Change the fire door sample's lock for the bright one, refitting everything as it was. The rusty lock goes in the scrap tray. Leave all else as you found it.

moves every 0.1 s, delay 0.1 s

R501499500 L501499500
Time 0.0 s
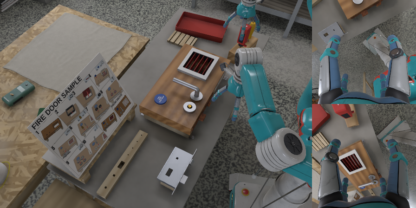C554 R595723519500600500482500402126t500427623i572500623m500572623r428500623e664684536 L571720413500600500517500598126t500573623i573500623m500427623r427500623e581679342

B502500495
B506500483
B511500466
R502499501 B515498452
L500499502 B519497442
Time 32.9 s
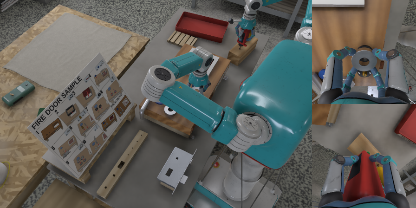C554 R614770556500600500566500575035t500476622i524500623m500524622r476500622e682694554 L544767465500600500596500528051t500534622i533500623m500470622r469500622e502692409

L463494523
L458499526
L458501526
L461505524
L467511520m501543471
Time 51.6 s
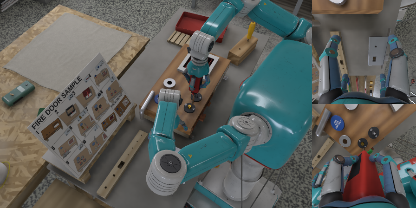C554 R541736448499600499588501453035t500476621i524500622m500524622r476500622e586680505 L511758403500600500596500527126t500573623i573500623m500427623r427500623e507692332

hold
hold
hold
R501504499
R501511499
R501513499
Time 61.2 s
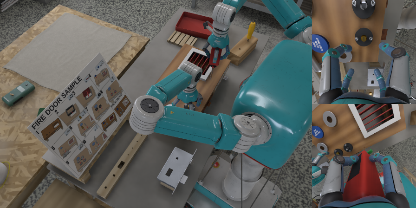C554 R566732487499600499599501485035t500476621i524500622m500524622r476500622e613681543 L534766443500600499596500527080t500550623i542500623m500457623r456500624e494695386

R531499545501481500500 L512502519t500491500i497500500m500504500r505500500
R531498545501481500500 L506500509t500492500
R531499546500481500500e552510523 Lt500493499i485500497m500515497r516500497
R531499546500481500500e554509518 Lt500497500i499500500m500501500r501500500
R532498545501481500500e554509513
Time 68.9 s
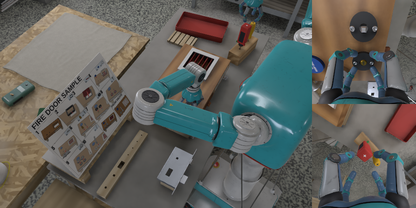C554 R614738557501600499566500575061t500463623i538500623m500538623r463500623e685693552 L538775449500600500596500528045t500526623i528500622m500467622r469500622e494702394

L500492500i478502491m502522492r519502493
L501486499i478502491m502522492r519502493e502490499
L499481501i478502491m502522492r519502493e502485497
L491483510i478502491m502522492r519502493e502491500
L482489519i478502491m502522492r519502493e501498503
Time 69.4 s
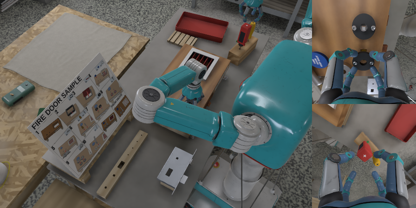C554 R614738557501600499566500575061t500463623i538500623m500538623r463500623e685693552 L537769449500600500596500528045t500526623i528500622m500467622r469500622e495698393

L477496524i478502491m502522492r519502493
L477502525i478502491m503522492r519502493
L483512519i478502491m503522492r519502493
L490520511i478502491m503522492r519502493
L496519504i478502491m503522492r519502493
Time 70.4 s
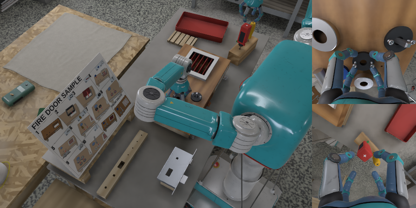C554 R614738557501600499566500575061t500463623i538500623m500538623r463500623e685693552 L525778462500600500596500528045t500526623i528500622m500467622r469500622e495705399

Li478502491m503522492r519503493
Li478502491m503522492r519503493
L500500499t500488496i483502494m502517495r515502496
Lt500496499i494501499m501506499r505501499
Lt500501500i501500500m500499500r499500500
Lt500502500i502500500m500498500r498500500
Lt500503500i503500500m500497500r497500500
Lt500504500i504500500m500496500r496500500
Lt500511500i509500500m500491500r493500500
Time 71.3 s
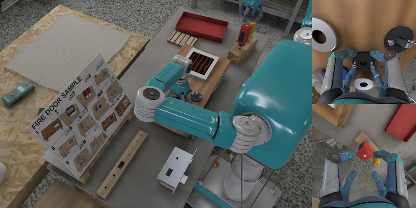C554 R614738557501600499566500575061t500463623i538500623m500538623r463500623e685693552 L525778462500600500596500528050t500528623i530500622m500465622r466500622e495705399

Lt500513500i510500501m500490501r493500501
Lt500512500i510500501m500490501r493500501
Lt500506500i508500501m500492501r494500501
L500499499t500499501i507500501m500494501r495500501
L500492499t500497500r495500500
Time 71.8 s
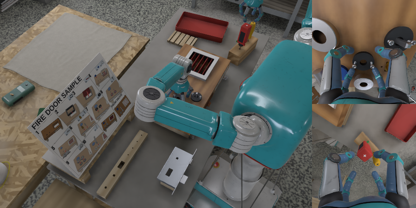C554 R614738557501600499566500575061t500463623i538500623m500538623r463500623e685693552 L525778462500600500596500528074t500542623i540500623m500455623r459500623e495705399

L502484500t500497500i503500500
L512474502i498500500m500504500r502500500
L524470503i495500500m500508500r505500500
L537479504
L543491504m500506500e511490524
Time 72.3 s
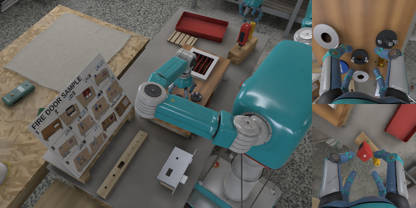C554 R614738557501600499566500575061t500463623i538500623m500538623r463500623e685693552 L532767462500600500596500528069t500539623i541500624m500457624r459500623e497699402

L536498503r502500500
L524499502
L512499501
hold
hold
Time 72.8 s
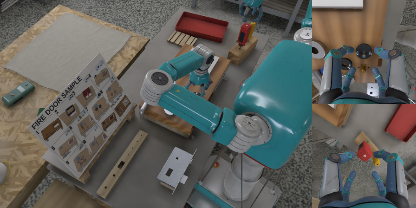C554 R614738557501600499566500575061t500463623i538500623m500538623r463500623e685693552 L546766464500600500596500528065t500539623i539500624m500461624r461500623e501697410

hold
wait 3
L501506500
L501514500
L501519500
L501520499
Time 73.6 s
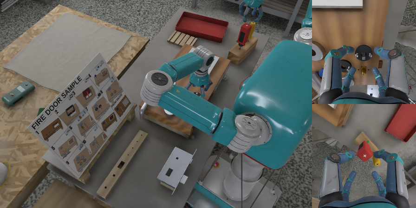C554 R614738557501600499566500575061t500463623i538500623m500538623r463500623e685693552 L546772464500600500596500528065t500539623i539500624m500461624r461500623e500701411

L501517499
L501512500
hold
L501501499
hold
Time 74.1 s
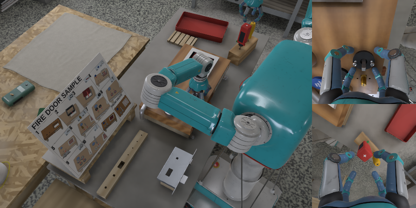C554 R614738557501600499566500575061t500463623i538500623m500538623r463500623e685693552 L546777464500600500596500528065t500539623i539500623m500461623r461500623e500704412

hold
Lt500495500i494500500m500505500r505500500
hold
Lr505500500
Lt500495500i494500500m500506500r505500500
Lt500495500i494500500m500506500r505500500
Li494500500r505500500
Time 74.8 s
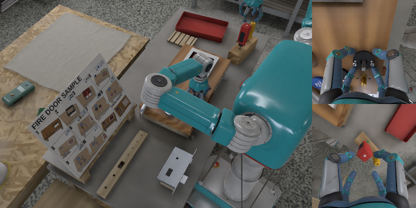C554 R614738557501600499566500575061t500463623i538500623m500538623r463500623e685693552 L546777464499600500596500528054t500533623i534500624m500465623r466500623e500704412

Lt500495500i494500500m500506500r505500500
Lt500495500i494500500m500506500r505500500
Lt500498500i495500499m500505499r505500499
Lt500492497i485500495m500515495r514500495
Lt500485494i476500490m500524490r523500490
Lt500483493i474500488m500526489r526500489
hold
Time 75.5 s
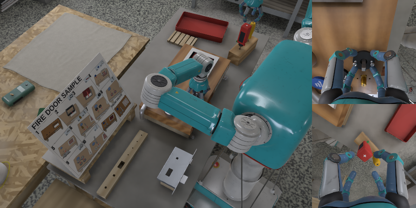C554 R614738557501600499566500575061t500463623i538500623m500538623r463500623e685693552 L546778464500600500596500528045t500528623i529500623m500469623r471500623e500704412

Lt500484493r524500490
Li475500489
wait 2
L501497499
L501494498
L501493499
hold
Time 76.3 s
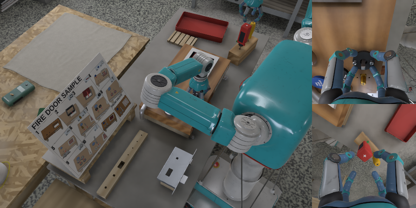C554 R614738557501600499566500575061t500463623i538500623m500538623r463500623e685693552 L546776464500600500596500528045t500528623i529500623m500469623r470500623e500703411

L500496500
hold
L500497500
L501497499
L501497499
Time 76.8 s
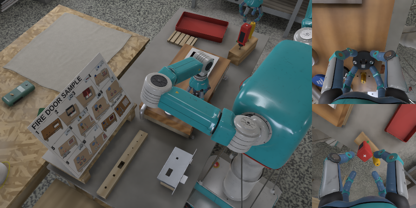C554 R614738557501600499566500575061t500463623i538500623m500538623r463500623e685693552 L546775464500600500596500528045t500528623i529500623m500469623r470500623e500703411

L501497500
L500495500
L500493500
L501490499
L501487499
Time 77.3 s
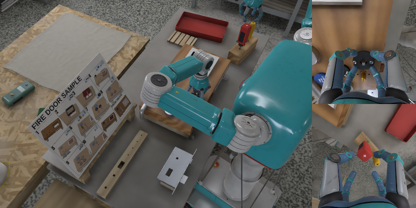C554 R614738557501600499566500575061t500463623i538500623m500538623r463500623e685693552 L546772464500600500596500528045t500528623i529500623m500469623r470500623e500701411

L500485500
L500484501
L496482506
L490482512
L483489520
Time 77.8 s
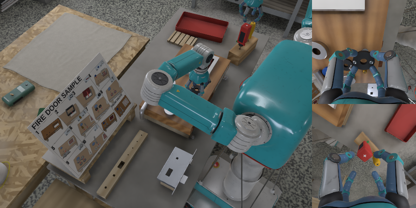C554 R614738557501600499566500575061t500463623i538500623m500538623r463500623e685693552 L543764468500600500596500528045t500528623i529500623m500469623r470500623e501697410

L479497526
L480507525
L484514520
L491520511
L497523503e501510505
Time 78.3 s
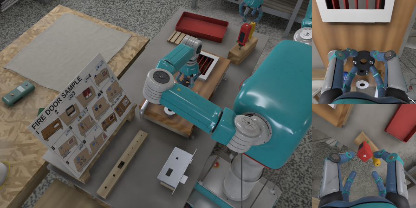C554 R614738557501600499566500575061t500463623i538500623m500538623r463500623e685693552 L535771478500600500596500528045t500528623i529500623m500469623r470500623e502702415

L500520500
L501513500
L501509499
L501507499
hold
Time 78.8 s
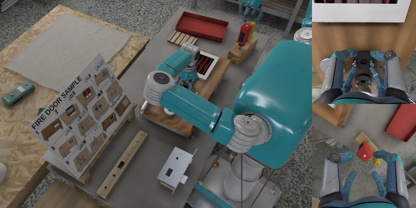C554 R614738557501600499566500575061t500463623i538500623m500538623r463500623e685693552 L535778478500600500596500528045t500528623i529500623m500469623r470500623e503706416

L501500500
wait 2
Lt500492497i487500496m500513496r513500496
Lt500499500i499500500m500501500r501500500
Lt500501500i501500500m500499500r499500500
Lt500502500i502500500m500497500r497500500
Lt500503500i503500500m500497500r497500500
Lt500508500i508500500m500492500r493500500
Li509500500m500492500r492500500
Li510500500m500491500r491500500
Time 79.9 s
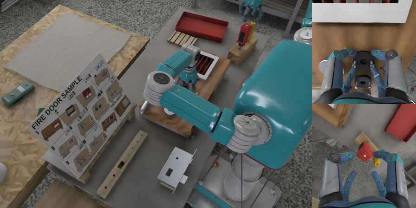C554 R614738557501600499566500575061t500463623i538500623m500538623r463500623e685693552 L535777478500600500596500528060t500536623i535500623m500463623r464500623e503706416

Li508500500m500493500r493500500
Lt500501500
L500496499
L500488499
L501479495i498500500m500503500r502500500
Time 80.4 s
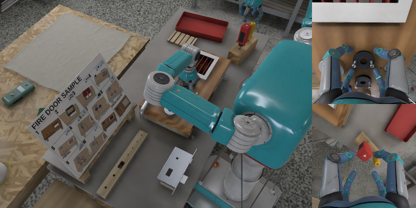C554 R614738557501600499566500575061t500463623i538500623m500538623r463500623e685693552 L535776478500600500596500528069t500538623i543500623m500457623r458500623e503705416

L502471485i496500500m500504500r503500500
L503474472m500504500
L504485458m500503500r502500500
L504494451
L504498452r501500500
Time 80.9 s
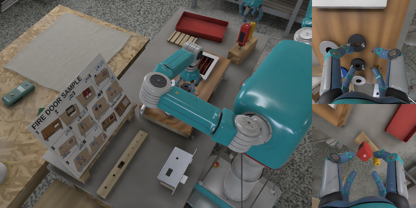C554 R614738557501600499566500575061t500463623i538500623m500538623r463500623e685693553 L536766461500600500596500528065t500538623i539500623m500461623r460500623e497698402

L504499461
L504499472
L502499484
L501499494
hold
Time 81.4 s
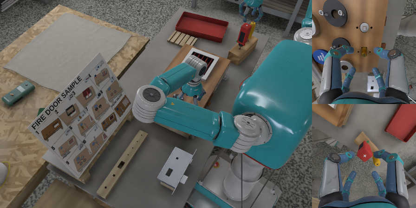C554 R614738557501600499566500575061t500463623i538500623m500538623r463500623e685693553 L537766448500600500596500528064t500538623i539500623m500461623r461500623e494697392

hold
hold
hold
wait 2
L501504499t500495500i495500500m500505500r505500500
L501510499
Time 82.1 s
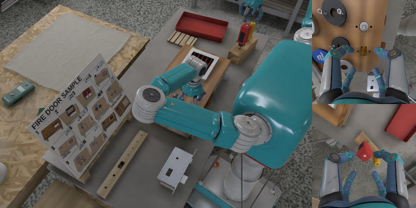C554 R614738557501600499566500575061t500463623i538500623m500538623r463500623e685693552 L537767448500600500596500528063t500538623i538500623m500462623r461500623e494697392

L500516499t500495500i495500500r505500500
L500520499t500495500i495500500m500505500r505500500
L500518498500501500500t500495500i495500500m500505500r505500500e500509504
L500512499t500495500i495500500m500505500r505500500
L501505499t500495500i495500500m500505500r505500500
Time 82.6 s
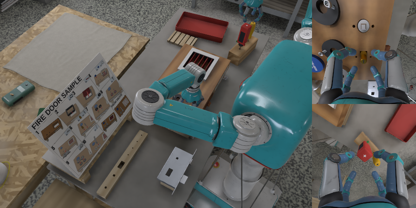C554 R614738557501600499566500575061t500463623i538500623m500538623r463500623e685693552 L537777448500600500596500527046t500529623i530500623m500470623r469500623e494702393

L501501499t500495500i495500500m500505500r505500500
Lt500495500i495500500m500505500r505500500
Lt500495500i495500500m500505500r505500500
Lt500495500i495500500m500505500r505500500
Lt500495500i495500500m500505500r505500500
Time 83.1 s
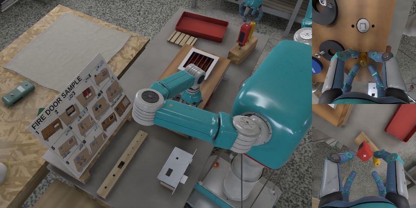C554 R614738557501600499566500575061t500463623i538500623m500538623r463500623e685693552 L537777448500600500596500527033t500522623i524500623m500476623r476500623e494703393

Lt500495500i495500500m500505500r505500500
Lt500495500i495500500m500505500r505500500
Lt500495500i495500500m500505500r505500500
Lt500495500i495500500m500505500r505500500
Lt500495500i495500500m500505500r505500500
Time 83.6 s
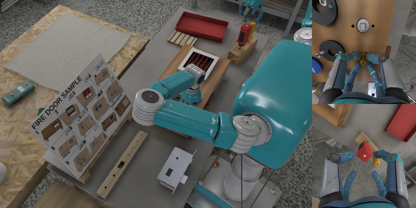C554 R614738557501600499566500575061t500463623i538500623m500538623r463500623e685693552 L537777448500600500596500527019t500514623i518500623m500482623r482500623e494703393

Lt500495500i495500500m500505500r505500500
Lt500501500i495500500m500505500r505500500
Lt500501500i500500499m500505500r506500500
Li500500499m500500499r506500499
Lr506500499
